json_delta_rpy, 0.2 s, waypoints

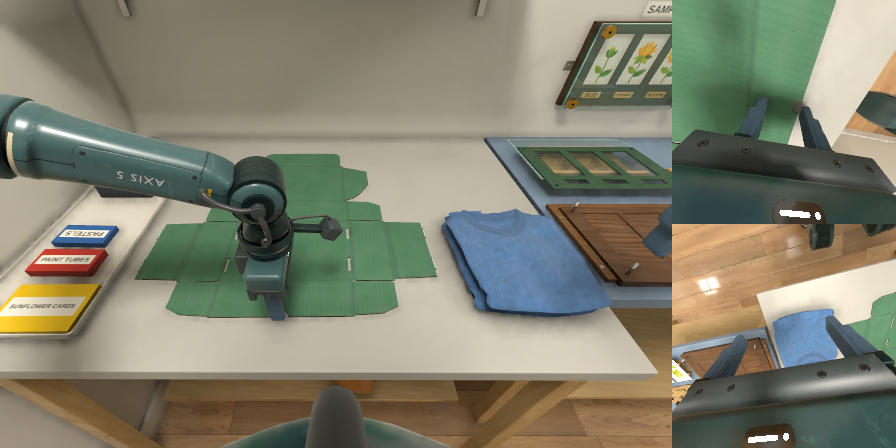R 316 -364 230, 0 0 -100, 0 100 0, 110. L 397 89 20, -1 0 -100, -100 0 1, 46. Base. Head 0 42. Camera 113 0 434, 74 0 -67, 0 -100 0

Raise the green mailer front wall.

{"right": {"position": {"x": -0.3, "y": 0.0, "z": 0.6}}, "left": {"position": {"x": -33.7, "y": 18.0, "z": 31.0}, "rotation": {"roll": 0.0, "pitch": 1.5, "yaw": -0.5}, "grip": 0.05}}
